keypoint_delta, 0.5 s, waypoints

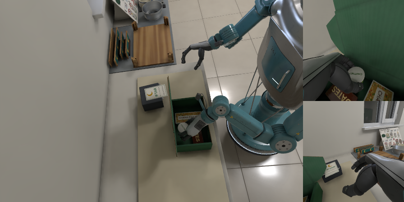R 61 818 676, -47 71 -53, -76 -2 65, 58, tips 15 10 124, 21 83 125, 4 83 125. L 6 920 373, -45 84 31, 52 -4 85, 44, tips 15 -17 124, 21 -77 125, 4 -76 125. Base. Camera 1001, -14 85 50, 99 16 0

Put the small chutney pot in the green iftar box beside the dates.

R500500500504500497497500503t500500500i500500500m500500500 L499544501488501484506500507t500497500i500502500m500501500 B500500500
